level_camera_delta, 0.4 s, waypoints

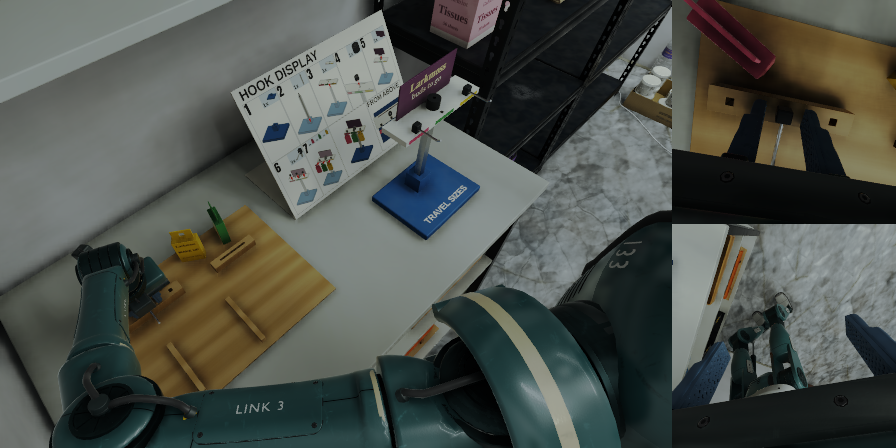R 595 385 516, -1 100 -4, 100 1 -9, 110. L -369 714 333, -17 97 18, 72 -1 69, 34. Base. Camera 756, -2 81 58, 100 2 0

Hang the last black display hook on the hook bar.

R500500500 L500499501500500500466 B500500500
